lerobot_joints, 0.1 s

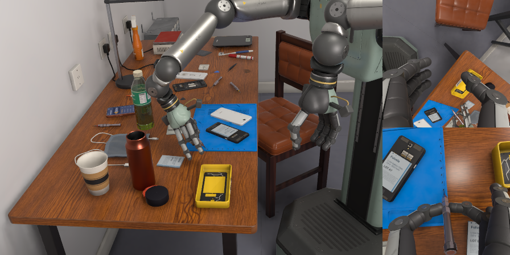R joints 98 5 -138 47 -66 65 75, 592 -121 44, -42 26 -87, 54 84 0, 5, tips 0 -13 129, 23 81 144, 0 10 131, -23 81 144. L joints 139 55 -126 125 -76 15 -26, 472 292 216, 18 0 -98, 98 -2 18, 52, tips 0 36 145, 23 -34 146, 0 -34 146, -23 -34 146. Torso joints 629. Base. Camera 1056 971 770, -33 -80 -49, -90 42 -8
{"right_j1.pos": 97.5, "right_j2.pos": 5.1, "right_j3.pos": -138.1, "right_j4.pos": 46.8, "right_j5.pos": -65.7, "right_j6.pos": 65.3, "right_j7.pos": 74.8, "right_grip.pos": 4, "right_thumb_x.pos": 0.0, "right_thumb_y.pos": -12.7, "right_thumb_z.pos": 129.0, "right_index_x.pos": 23.0, "right_index_y.pos": 81.0, "right_index_z.pos": 144.3, "right_middle_x.pos": 0.0, "right_middle_y.pos": 9.9, "right_middle_z.pos": 130.8, "right_ring_x.pos": -23.0, "right_ring_y.pos": 81.0, "right_ring_z.pos": 144.3, "left_j1.pos": 139.2, "left_j2.pos": 55.3, "left_j3.pos": -126.1, "left_j4.pos": 125.4, "left_j5.pos": -75.6, "left_j6.pos": 15.0, "left_j7.pos": -25.7, "left_grip.pos": 42, "left_thumb_x.pos": 0.0, "left_thumb_y.pos": 35.9, "left_thumb_z.pos": 145.2, "left_index_x.pos": 23.0, "left_index_y.pos": -34.2, "left_index_z.pos": 146.4, "left_middle_x.pos": 0.0, "left_middle_y.pos": -34.3, "left_middle_z.pos": 146.5, "left_ring_x.pos": -23.0, "left_ring_y.pos": -34.5, "left_ring_z.pos": 146.2, "t1.pos": 629.0, "forward.pos": 0.0, "left.pos": 0.0, "turn_left.pos": 0.0}

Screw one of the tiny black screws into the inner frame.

{"right_j1.pos": 97.8, "right_j2.pos": 5.2, "right_j3.pos": -138.0, "right_j4.pos": 47.1, "right_j5.pos": -65.8, "right_j6.pos": 65.2, "right_j7.pos": 74.8, "right_grip.pos": 0, "right_thumb_x.pos": 0.0, "right_thumb_y.pos": 9.1, "right_thumb_z.pos": 110.0, "right_index_x.pos": 23.0, "right_index_y.pos": 81.5, "right_index_z.pos": 143.9, "right_middle_x.pos": 0.0, "right_middle_y.pos": -23.2, "right_middle_z.pos": 101.7, "right_ring_x.pos": -23.0, "right_ring_y.pos": 81.5, "right_ring_z.pos": 143.9, "left_j1.pos": 139.2, "left_j2.pos": 55.3, "left_j3.pos": -126.1, "left_j4.pos": 125.4, "left_j5.pos": -75.6, "left_j6.pos": 15.0, "left_j7.pos": -25.6, "left_grip.pos": 41, "left_thumb_x.pos": 0.0, "left_thumb_y.pos": 36.0, "left_thumb_z.pos": 145.1, "left_index_x.pos": 23.0, "left_index_y.pos": -34.3, "left_index_z.pos": 146.3, "left_middle_x.pos": 0.0, "left_middle_y.pos": -34.0, "left_middle_z.pos": 146.6, "left_ring_x.pos": -23.0, "left_ring_y.pos": -34.3, "left_ring_z.pos": 146.7, "t1.pos": 629.0, "forward.pos": 0.1, "left.pos": 0.0, "turn_left.pos": 0.0}
